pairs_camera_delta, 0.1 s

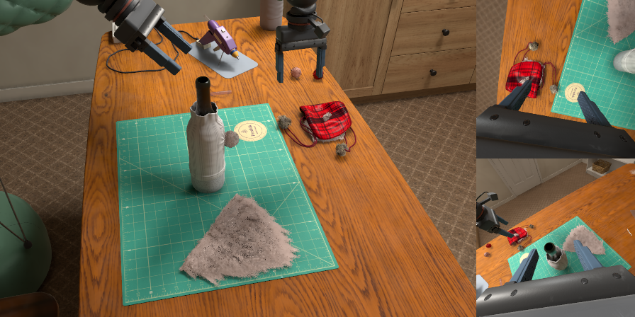R -114 -197 958, 73 59 34, -19 66 -73, 69. L 152 -207 1215, 4 84 53, -97 16 -18, 90. Camera 861, 0 -74 -67

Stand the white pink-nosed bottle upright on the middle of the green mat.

R: position x=-47 y=+6 z=-10 rotation rx=+0.0 ry=-0.1 rz=+0.1 | L: position x=+0 y=+0 z=+0 rotation rx=+0.1 ry=+0.0 rz=+0.0
